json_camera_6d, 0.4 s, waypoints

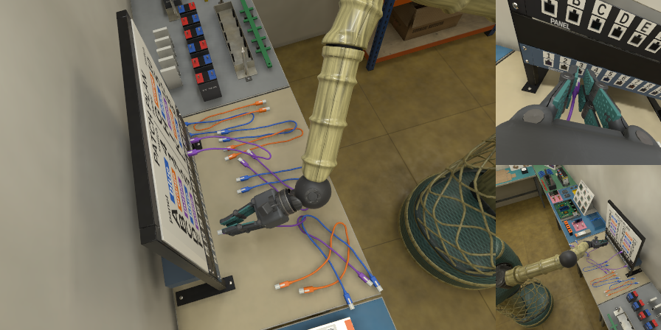R -43 159 843, -86 42 29, -26 -84 47, 12. Base. Camera 1757, -12 -46 -88
{"arm": {"position": [-0.043, 0.159, 0.843], "rotation": [-0.440, -0.333, -0.834, -0.256, -0.844, 0.472], "gripper": 0.012}, "base": [0.000, 0.000, 0.000]}

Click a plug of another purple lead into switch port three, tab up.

{"arm": {"position": [-0.045, 0.158, 0.843], "rotation": [-0.439, -0.334, -0.834, -0.256, -0.843, 0.472], "gripper": 0.000}, "base": [0.000, 0.000, 0.000]}
